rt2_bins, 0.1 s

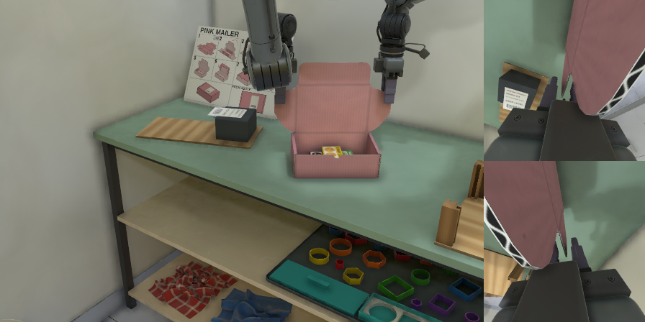R 451 -157 186, -4 0 -100, 100 0 -4, 28. L 453 155 186, -4 0 -100, -100 0 4, 28. Base. Camera -987 218 686, 90 3 -44, 3 -100 -2

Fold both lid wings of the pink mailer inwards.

0 126 128 128 128 127 121 184 126 128 128 128 127 135 186 128 128 128
